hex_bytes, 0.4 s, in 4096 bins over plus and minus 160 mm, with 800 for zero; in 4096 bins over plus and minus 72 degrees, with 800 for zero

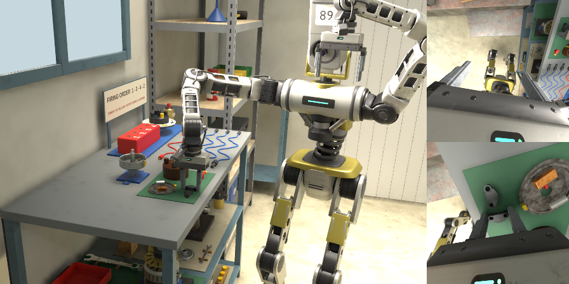R -58 587 1318, -1 100 0, -96 -1 26, 43. L 372 183 1247, 0 100 0, -86 0 51, 110. Base. Camera 1455, 1 31 95, 100 -3 0

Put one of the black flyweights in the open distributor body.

772A495C58067F5800AEE800800800800800800000800800800
